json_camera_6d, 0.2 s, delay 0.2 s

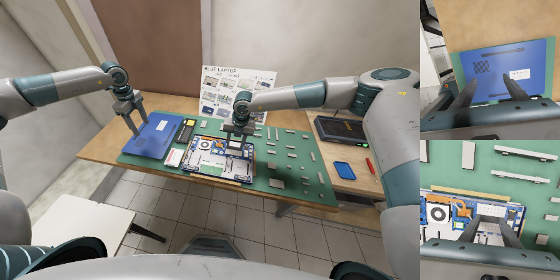R 123 35 706, 0 65 76, 98 16 -14, 54. L -339 -64 692, 0 65 76, 22 -74 64, 76. Base. Camera 602, 0 -65 -76
{"right": {"position": [0.123, 0.035, 0.706], "rotation": [0.215, -0.742, 0.635, 0.977, 0.163, -0.139], "gripper": 0.054}, "left": {"position": [-0.339, -0.064, 0.692], "rotation": [-0.976, -0.167, 0.142, 0.219, -0.738, 0.639], "gripper": 0.076}, "base": [0.000, 0.000, 0.000]}

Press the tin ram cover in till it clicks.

{"right": {"position": [0.123, 0.050, 0.722], "rotation": [0.214, -0.740, 0.638, 0.977, 0.162, -0.140], "gripper": 0.054}, "left": {"position": [-0.339, -0.064, 0.693], "rotation": [-0.976, -0.166, 0.143, 0.219, -0.736, 0.641], "gripper": 0.076}, "base": [0.000, 0.000, 0.000]}
